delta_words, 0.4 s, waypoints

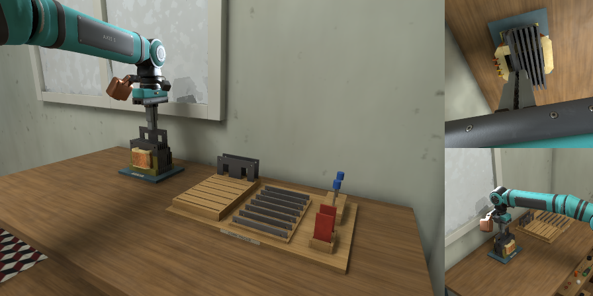R -227 164 853, 0 100 0, -50 0 -87, 3. Camera 324, 0 27 96, 100 -1 0

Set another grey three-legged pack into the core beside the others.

R down 33 tipaway 0 close 3
